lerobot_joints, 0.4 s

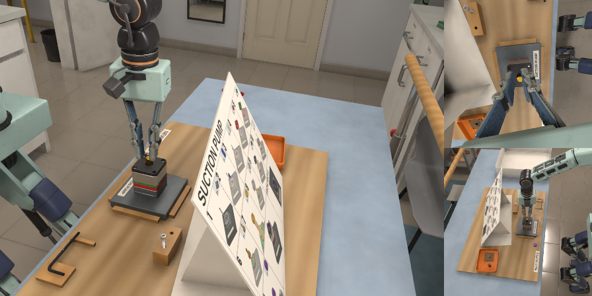R joints 18 18 18 105 -6 58 -97, 482 -20 153, 0 1 -100, -99 -16 0, 16. Torso joints 280. Base. Camera 778 -587 569, -20 82 -54, 96 27 6
{"j1.pos": 18.0, "j2.pos": 17.5, "j3.pos": 18.0, "j4.pos": 105.1, "j5.pos": -5.8, "j6.pos": 58.2, "j7.pos": -96.9, "grip.pos": 11, "t1.pos": 279.6, "forward.pos": 0.0, "left.pos": 0.0, "turn_left.pos": 0.0}

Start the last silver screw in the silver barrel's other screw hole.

{"j1.pos": 23.0, "j2.pos": 28.5, "j3.pos": 15.1, "j4.pos": 91.5, "j5.pos": -7.7, "j6.pos": 61.0, "j7.pos": -105.1, "grip.pos": 11, "t1.pos": 279.7, "forward.pos": 0.0, "left.pos": 0.0, "turn_left.pos": 0.0}
